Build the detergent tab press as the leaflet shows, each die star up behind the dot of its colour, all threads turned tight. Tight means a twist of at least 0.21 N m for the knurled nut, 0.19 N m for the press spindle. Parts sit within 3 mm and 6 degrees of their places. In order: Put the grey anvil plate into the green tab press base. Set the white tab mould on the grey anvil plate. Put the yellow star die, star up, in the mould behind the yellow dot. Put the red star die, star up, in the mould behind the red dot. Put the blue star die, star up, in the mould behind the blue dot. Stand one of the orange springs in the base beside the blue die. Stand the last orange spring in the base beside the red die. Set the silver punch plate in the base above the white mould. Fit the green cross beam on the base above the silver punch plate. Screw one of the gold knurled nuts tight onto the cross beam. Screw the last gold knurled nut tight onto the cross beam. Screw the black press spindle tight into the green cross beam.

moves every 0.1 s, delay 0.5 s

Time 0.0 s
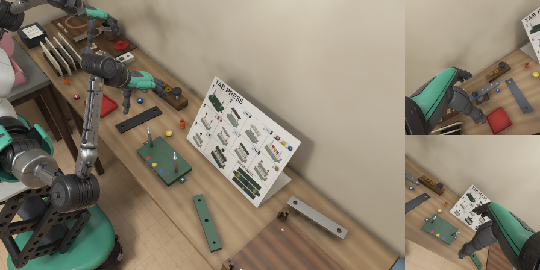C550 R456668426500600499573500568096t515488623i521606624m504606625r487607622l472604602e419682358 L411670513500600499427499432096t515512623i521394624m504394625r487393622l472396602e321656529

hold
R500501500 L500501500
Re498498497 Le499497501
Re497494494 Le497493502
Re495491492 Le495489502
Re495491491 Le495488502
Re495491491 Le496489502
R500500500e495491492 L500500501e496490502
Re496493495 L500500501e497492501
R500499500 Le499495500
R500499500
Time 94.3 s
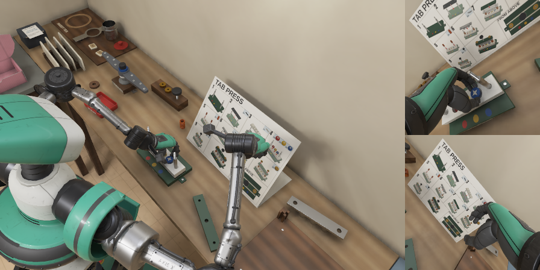C550 R534701397501600500553500585038t515520624i523573625m506573625r490540566l479539559e506688301 L470750433501600500424501435022t516473624i524436626m507436625r490457556l478458551e380684464

Lt500502500i500498500m500498500
Lt500503500i500497500m500497500
Lt500507501i500492500m500492500r500502504l501502502
Lt499508501i500491500m500491500r500501504l500501503
Lt499509501i499492500m500492500r500502507l501502505
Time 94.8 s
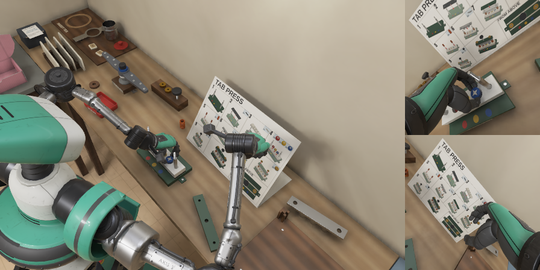C550 R534701397500600500553500585038t515520624i523573625m506573625r490540566l479539559e506688301 L470750433501600500424501435025t516474624i524434626m507435625r490457556l478458551e380684464

L499503499500500501500t499510501i499498500m500498500l500501504
L498500499t498510501i500502500m500502500r500500503
L498493499r500500502l500500502
L499487500t499501500r500500502
L500485499t500495500i500501500l501500502
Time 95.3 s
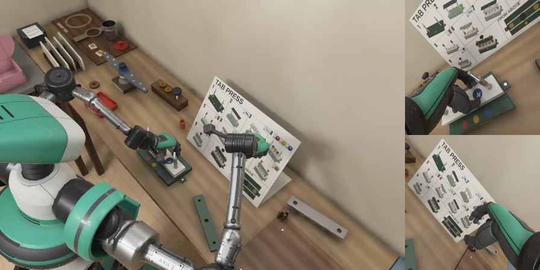C550 R534701397500600500553500585038t515520624i523573625m506573625r490540566l479539559e506688301 L470750434501600500424501434037t516476624i524425626m507425625r490459560l478460554e380684464

L500489499t501494500r500500502
hold
hold
hold
L501491506t500501500i500499500m500499500
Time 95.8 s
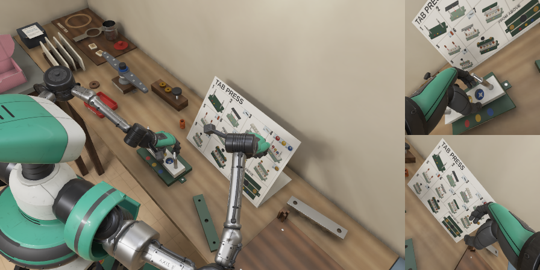C550 R534701397500600500553500585038t515520624i523573625m506573625r490540566l479539559e506688301 L469746433500600500425500434042t514484625i524427625m507427625r490459565l478460558e380682464

L502484513e494489501
L504485528
L507490541i500499500
L508494548
L508496550
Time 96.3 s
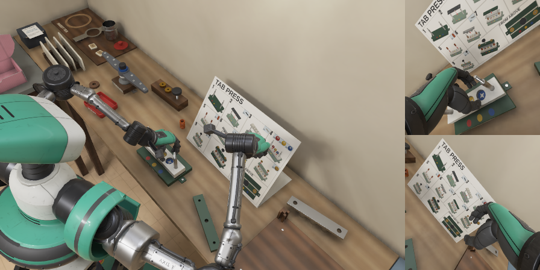C550 R534702397500600500553500585038t515520624i523573625m506573625r490540566l479539559e506688301 L470743434500600500424500435038t515480625i524427625m507427625r490459566l479460559e379681464

L509497550e492502503
L509498549e498501501
L508500548
L508503548
L508510545
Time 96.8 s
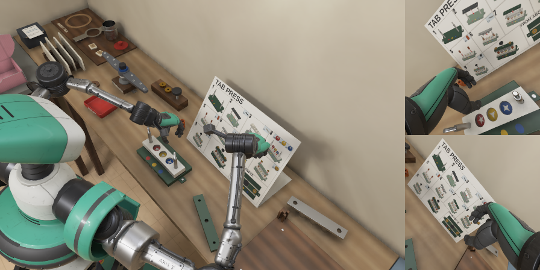C550 R534702398500600500553500585038t515520624i523573625m506573625r490540566l479539559e506688301 L474738455500600500424500435040t515481625i524426626m507426625r490459566l479460559e374680466

L507517538
L504522522
L501522507e503507499
L500514499e501503500
hold
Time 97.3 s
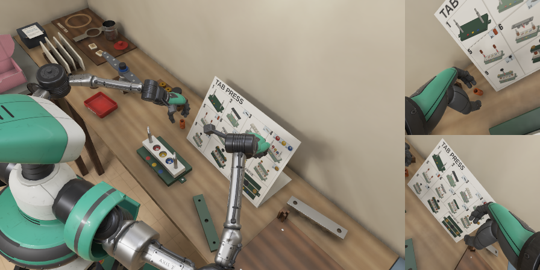C550 R534701397500600500553500585038t515520624i523573625m506573625r490540566l479539559e506688301 L478740481500600500424500435040t515481625i524426626m507426625r490459566l479460559e374684466

hold
hold
hold
hold
L500500499
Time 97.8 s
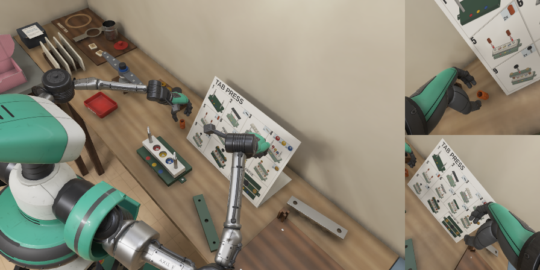C550 R534702397500600500553500585038t515520624i523573625m506573625r490540566l479539559e506688301 L479749487500600500424500434040t515481625i524426626m507426625r490459566l479460559e376688466

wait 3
L500507500499500500500
L501514500
L501517500
L500515501
L500509501
L500503500
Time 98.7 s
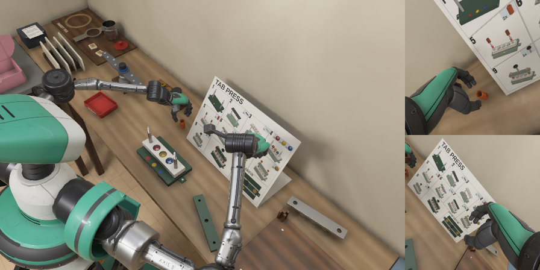C550 R534701397500600500553500585038t515520624i523573625m506573625r490540566l479539559e506688301 L479749487500600500424500434040t515481625i524426626m507426625r490459566l479460559e376688466

hold
Lt500496500i500503500m500503500
Lt500493500i500506500m500505500
Lm500505500
Lt500494500i500506500m500505500
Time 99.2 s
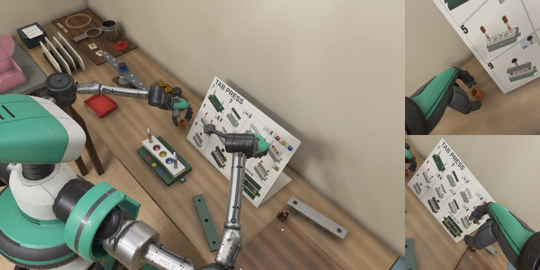C550 R534701397500600500553500585038t515520624i523573625m506573625r490540566l479539559e506688301 L480756487500600500424500434040t515481625i524426626m507426625r490459566l479460559e377692465

Lt500494500i500506500m500505500
Lt500494500i500506500m500505500
Lt500494500i500506500m500505500
Lt500499500i500501500m500505500
Lt500499499m500506500
Lt501492498i499504499m500502499
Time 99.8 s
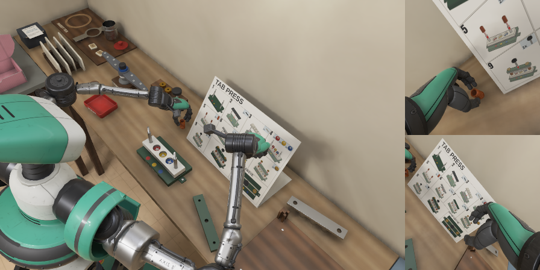C550 R534701397500600500553500585038t515520624i523573625m506573625r490540566l479539559e506688301 L480756487500600500424500434025t515473625i524433626m507433625r490459566l479460559e377692465

Lt501486496i499507498m499502498r500500497l500500498
Lt501485496i499507498m499503498
Lr500500497l501500497
Lt502488497i499508498m500505498r500500497
Lr500500497l501499498
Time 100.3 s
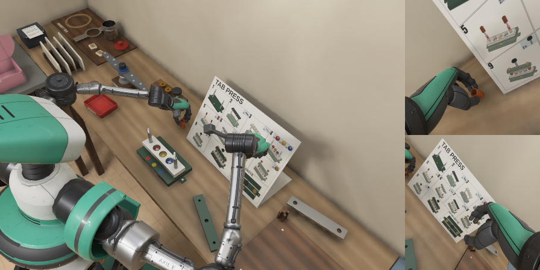C550 R534701397500600500553500585038t515520624i523573625m506573625r490540566l479539559e506688301 L480756487500600500424500434018t515471625i524437626m507439626r490459566l479460559e377692465

Lt502487497r500500497l500500498
Lt502487496r500500497l500500498
L499498500l500500498
L499487500t502486496i498509497r500499497l500499498
L500474497m500505498l500499498
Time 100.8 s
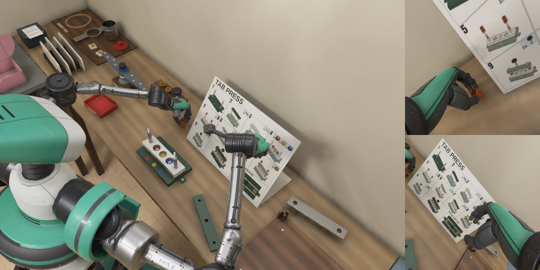C550 R534701397500600500553500585038t515520624i523573625m506573625r490540566l479539559e506688301 L480756487500600500424500434015t514468625i525437626m506438625r490459562l479460556e377692465

L499466484e496481501
L498464470r499499499l500499499e497476500
L497466460t502485495m500506497
L497470456t502484495i498509497r500499499
L497473454r500499499
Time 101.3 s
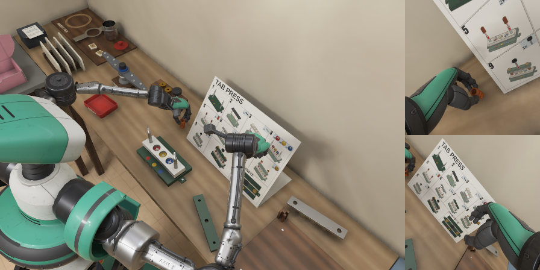C550 R534702398500600500553500585038t515520624i523573625m506573625r490540566l479539559e506688301 L480752487500600500425500434015t515468625i525437626m506438625r490459558l479459552e376690466

L498474453
L498475453e507483494
L497475452e510481492
L497475452e511482491
L497476452e513484490
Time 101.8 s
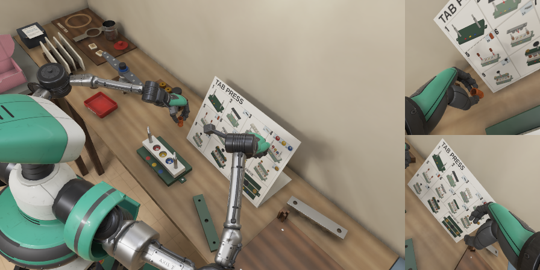C550 R534701397500600500553500585038t515520624i523573625m506573625r490540566l479539559e506688301 L478735469501600500425500434015t515468625i525438626m506438625r490458556l478458551e375679465

L498477453
L497482455
L498492466
L499503480
L500505492
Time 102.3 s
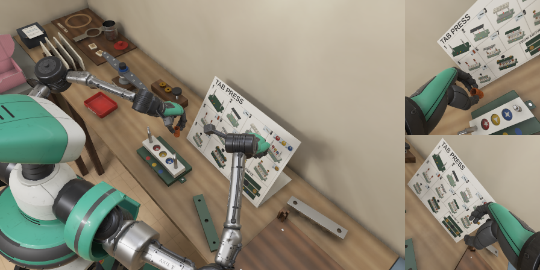C550 R534701397500600500553500585038t515520624i523573625m506573625r490540566l479539559e506688301 L477721443501600500425500434015t515468625i525438626m506438625r490457556l478458551e380670461

L500502499
hold
Li497510497m500506498
L500500500
L500506500498500499500
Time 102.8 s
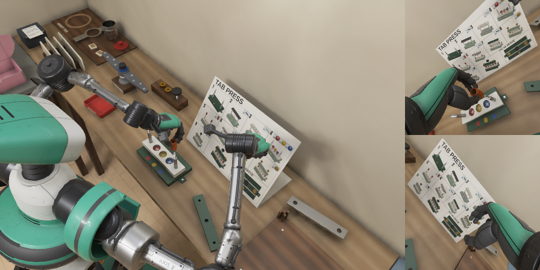C550 R534702397500600500553500585038t515520624i523573625m506573625r490540566l479539559e506688301 L476716425500600500424500434015t515468625i525438626m506438625r490457556l478458551e386667457

L500512500496500498500
L500516501
L500518500e501505501
L500517499
L500514499
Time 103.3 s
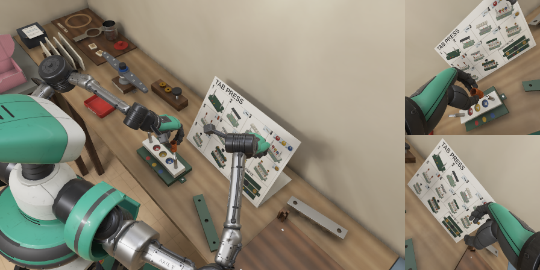C550 R534701397500600500553500585038t515520624i523573625m506573625r490540566l479539559e506688301 L476717425500600499424500434015t515468625i524437626m506438625r490457556l478458551e385668458

L500509500
hold
hold
L499499500
hold
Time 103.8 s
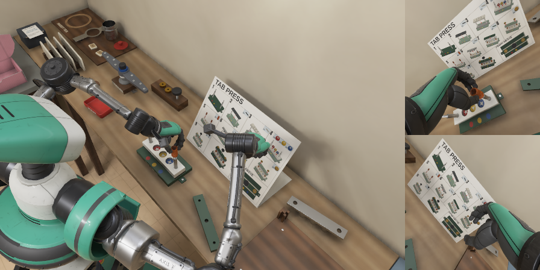C550 R534701397500600500553500585038t515520624i523573625m506573625r490540566l479539559e506688301 L476726425502600496424498434015t515468625i524437626m506438625r490457556l478458551e385672459

hold
L500501500
L500503501
L500505501
L500506501
L500506500
L499504500
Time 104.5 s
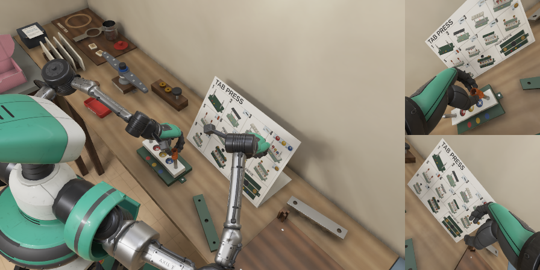C550 R534701397500600500553500585038t515520624i523573625m506573625r490540566l479539559e506688301 L476727425502600496424499434015t515468625i524437626m506438625r490457556l478458551e385672459

hold
hold
hold
L500508499
L500517499
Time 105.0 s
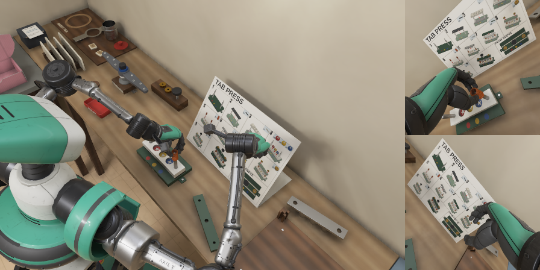C550 R534701397500600500553500585038t515520624i523573625m506573625r490540566l479539559e506688301 L476730426502600496424499435015t515468625i524437626m506438625r490457556l478458551e385674459

L500523499
L500524500e503508500
L500519500
L499513500
L499507501
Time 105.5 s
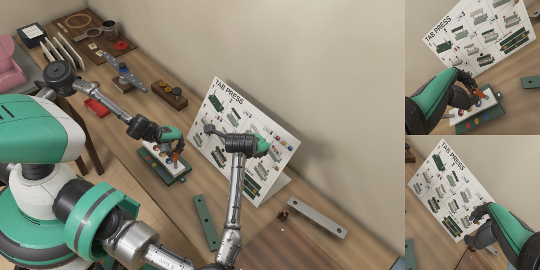C550 R534701397500600500553500585038t515520624i523573625m506573625r490540566l479539559e506688301 L476733425502600496424498434015t515468625i524437626m506438625r490457556l478458551e386676459

hold
hold
Lt501492498i499506498m500503499
Lt499500500i500501500m500501500
Lt500501500i500499500m500499500
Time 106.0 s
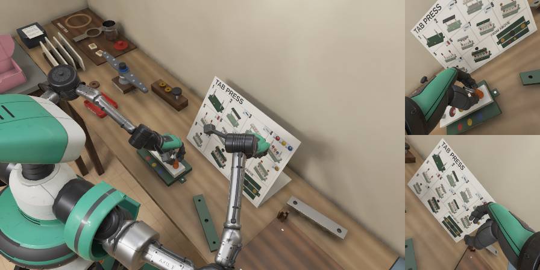C550 R534701397500600500553500585038t515520624i523573625m506573625r490540566l479539559e506688301 L476743425502600496424499435015t515468625i524437626m506438625r490457556l478458551e387679460

Lt500501500i500498500m500498500
L500500500t500501500i500497500m500497500
Lt500502500i500497500m500497500
Lt500508499i499493499m500492500r500500503l501502502
Lr500501504l501502503
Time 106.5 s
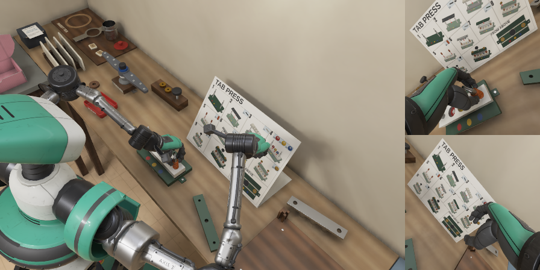C550 R534701397500600500553500585038t515520624i523573625m506573625r490540566l479539559e506688301 L476743425502600496424499435018t514470625i524437626m506438625r490457556l478458551e387679460

Li500496500r500502507l500502506
Lt501502500
L500496500r500499503
L500490500r500500502l501500502
L500486500t500499500r500500502
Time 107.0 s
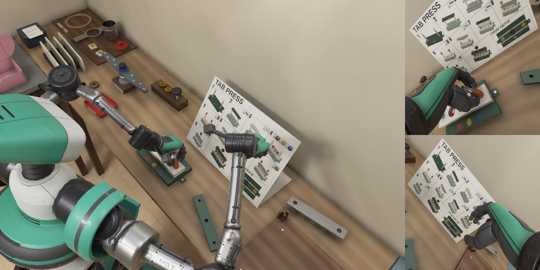C550 R534701397500600500553500585038t515520624i523573625m506573625r490540566l479539559e506688301 L476743426502600496424499434032t514476624i523430625m506430625r490458558l479460553e387679460

L499486500l501500502
L500489500r500501501l500500501
L500494499r500501501
hold
hold
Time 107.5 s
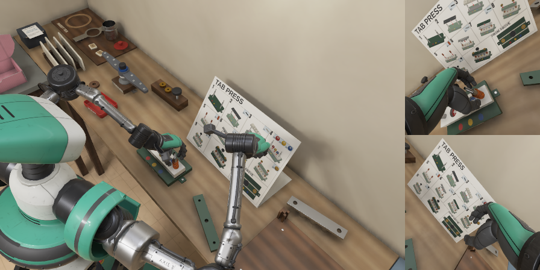C550 R534701397500600500553500585038t515520624i523573625m506573625r490540566l479539559e506688301 L476740425502600496425498434035t515478624i524428626m506429625r490459565l479461558e386678460

hold
L500486500t500503500i500498500m500497500
L499471501e497485498
L496458504500499500500e492479499
L490454508500498500500e487480502
L478463519501498500500e473484508
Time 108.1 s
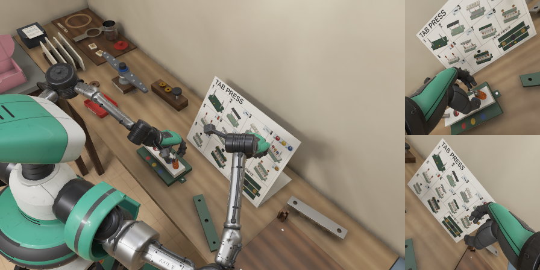C550 R534702397500600500553500585038t515520624i523573625m506573625r490540566l479539559e506688301 L476737425502600496424499434034t515478624i524428626m506429625r490460566l479461559e386677460

L467478530501498500500
L461492537500497501500
L460500538
L460505537500498501500
L460507537e449508507
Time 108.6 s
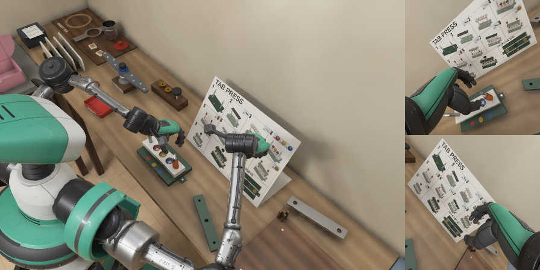C550 R535701397500600500553500585038t515520624i523573625m506573625r490540566l479539559e506688301 L473719428502600496426499433039t515480624i524426626m506426625r490460566l479461559e379668461

L460508537500498501500
L460509537500498501500
L460509537501498500500
L460509537501498500500e453510492
L460509537500498501500
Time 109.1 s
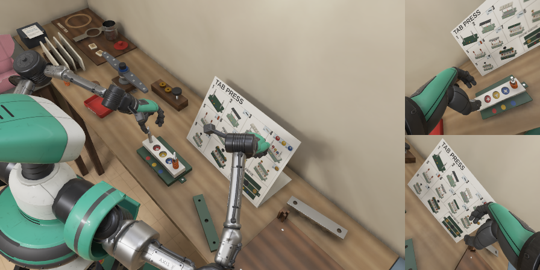C550 R534702398500600500553500585038t515520624i523573625m506573625r490540566l479539559e506688301 L452717448502600497428499430039t515480624i524426626m506426625r490460566l479461559e353671468

L460508537500498501500
L460509537500498501500
L461508537500498500500
L460509537500498500500
L460508537501498500500
